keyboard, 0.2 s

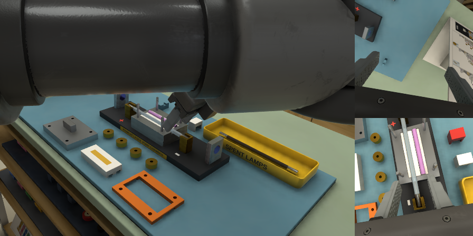R 23 321 579, -39 84 38, 70 0 71, 44. L -259 160 808, 0 100 0, -87 0 49, 110. Camera 1258, 3 48 88, 100 -7 0

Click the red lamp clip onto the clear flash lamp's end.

R> r14 w1
